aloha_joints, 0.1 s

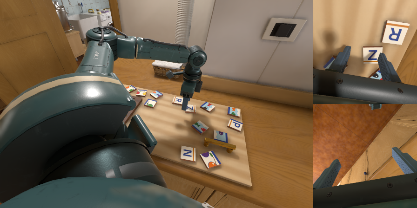R joints 136 69 -94 121 -54 114 -120, 292 -287 1223, 0 0 -100, 0 100 0, 110. L joints 106 75 -114 103 92 -81 -25, 418 405 972, -1 0 -100, 80 61 -1, 59. Torso joints 433. Base. Head 60 41. Camera 72 73 1369, 38 65 -66, 86 -50 0
[1.852, 1.301, -1.993, 1.797, 1.612, -1.420, -0.444, 0.54, 2.374, 1.206, -1.634, 2.117, -0.935, 1.984, -2.102, 1.00, 0.433, 0.000, 0.000, 0.000, 1.044, 0.719]

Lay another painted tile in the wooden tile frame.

[1.844, 1.078, -2.025, 1.620, 1.695, -1.361, -0.430, 0.54, 2.375, 1.204, -1.634, 2.112, -0.932, 1.987, -2.103, 1.00, 0.431, 0.000, 0.000, 0.000, 1.041, 0.719]
